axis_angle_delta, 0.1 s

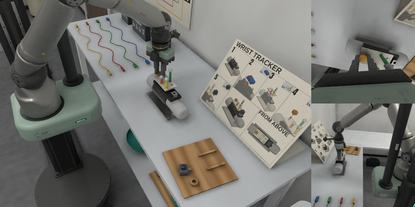R 124 476 137, 0 0 -100, 94 35 0, 23. Base. Camera 902 42 776, -65 35 -68, 47 88 0

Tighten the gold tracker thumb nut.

position: -0.1 0.0 0.0; rotation: 0.00 0.00 -1.00 23.0; gripper: 0.0
